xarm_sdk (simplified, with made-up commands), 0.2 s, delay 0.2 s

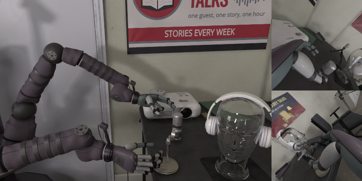R 789 357 800, 41 91 -9, 91 -41 0, 46, tips 15 12 139, 21 72 140, 4 73 140, -12 73 136, -27 76 121. L 677 595 837, 93 -10 -34, -11 -99 0, 86, tips 15 9 140, 23 -92 141, 6 -92 141, -9 -32 70, -22 -32 63. Camera 1160 -157 1237, -63 71 -32, 75 66 -2
right.set_servo_cartesian([789.0, 356.6, 799.8, 178.7, -84.6, 67.2])
right.set_gripper_position(343)
right.move_thumb(15.2, 11.5, 139.2)
right.move_index(20.9, 72.4, 140.4)
right.move_middle(4.1, 72.9, 140.3)
right.move_ring(-12.4, 73.3, 136.0)
right.move_little(-27.3, 75.9, 120.9)
left.set_servo_cartesian([676.7, 594.8, 837.2, -179.7, -70.1, -6.6])
left.set_gripper_position(640)
left.move_thumb(15.3, 8.6, 139.6)
left.move_index(23.3, -92.2, 140.7)
left.move_middle(5.9, -92.5, 140.5)
left.move_ring(-8.9, -32.3, 70.1)
left.move_little(-22.0, -31.8, 62.9)

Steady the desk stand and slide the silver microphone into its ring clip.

right.set_servo_cartesian([807.1, 386.2, 796.2, 178.7, -84.9, 67.3])
right.set_gripper_position(240)
right.move_thumb(15.3, 17.6, 139.2)
right.move_index(20.9, 64.6, 140.3)
right.move_middle(4.1, 63.9, 140.3)
right.move_ring(-12.4, 64.4, 136.0)
right.move_little(-27.3, 67.0, 120.9)
left.set_servo_cartesian([715.3, 586.9, 823.5, -179.8, -70.1, -6.6])
left.set_gripper_position(515)
left.move_thumb(15.4, -0.4, 139.6)
left.move_index(23.3, -84.4, 140.7)
left.move_middle(5.8, -83.6, 140.5)
left.move_ring(-8.9, -32.3, 70.2)
left.move_little(-22.0, -31.8, 63.0)
